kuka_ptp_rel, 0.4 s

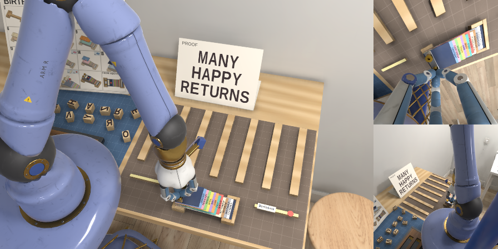R joints 12 27 -34 144 49 20 35, 257 -189 76, 0 0 -100, -58 -82 0, 0, tips 0 -8 146, 7 4 146, -7 4 146. Torso joints 578. Base. Camera -47 -514 896, 46 42 -78, 60 -80 -7

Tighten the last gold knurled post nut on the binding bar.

PTP_REL {A1 10.54, A2 -2.26, A3 11.60, A4 -0.21, A5 -15.19, A6 -3.28, A7 -35.44}
GRIP(0.0)
